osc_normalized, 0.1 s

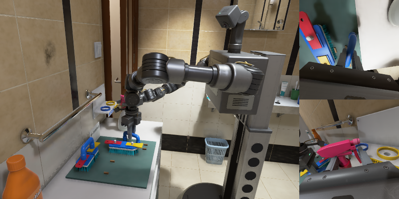R 643 -26 164, 75 65 -6, 65 -76 0, 54. L 553 152 54, 0 -1 -100, -48 -88 0, 17. Base. Camera 415 1064 568, 5 -95 -32, -100 -7 3

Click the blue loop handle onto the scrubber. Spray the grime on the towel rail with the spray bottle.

[0.000, 0.000, 0.000, 0.000, 0.000, 0.000, 0.05, 0.000, 0.000, 0.000, 0.000, 0.000, 0.000, 1.00, 0.000, 0.000, 0.000]
